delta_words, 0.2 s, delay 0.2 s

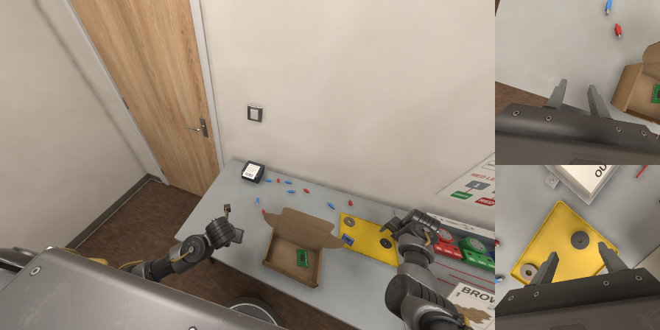R 653 765 286, 18 98 10, 49 0 -87, 75. L -63 696 281, 9 93 36, 97 1 -25, 40. Base. Camera 1642, 0 71 70, 100 0 0

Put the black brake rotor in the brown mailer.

R right 14 down 55 away 3 cw 8 close 14 L right 0 B500500500
